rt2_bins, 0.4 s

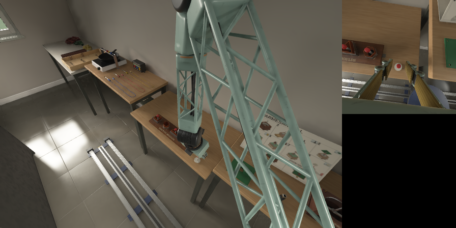R 545 175 109, 35 -20 -91, -50 -86 -1, 50. Base. Head 14 45. Camera 59 230 889, 69 18 -70, 25 -97 0

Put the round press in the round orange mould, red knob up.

0 128 127 126 128 129 128 183 128 128 128 128 128
